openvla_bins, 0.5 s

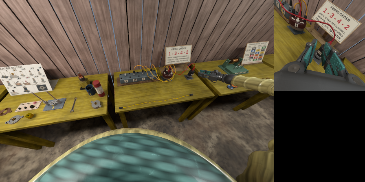R 657 -182 934, -58 -37 72, 72 -65 25, 25. Base. Camera 1548, 0 -64 -77

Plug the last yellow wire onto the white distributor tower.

109 162 104 100 147 62 57 128 128 128
